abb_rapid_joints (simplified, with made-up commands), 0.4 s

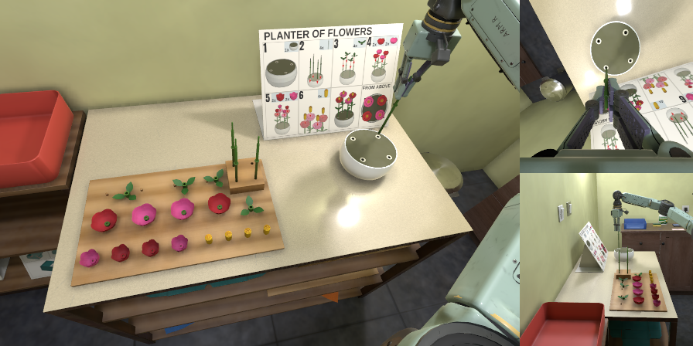R joints 43 108 -83 64 -77 104 -156, 830 -96 226, 0 0 -100, 0 100 0, 5. Torso joints 617. Base. Camera 229 197 629, 59 3 -81, 13 -99 6
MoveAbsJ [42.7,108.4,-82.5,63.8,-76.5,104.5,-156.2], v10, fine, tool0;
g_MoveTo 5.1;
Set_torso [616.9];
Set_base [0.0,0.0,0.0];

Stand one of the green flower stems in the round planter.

MoveAbsJ [43.4,107.6,-82.9,65.7,-76.9,103.7,-155.4], v40, fine, tool0;
g_MoveTo 0.2;
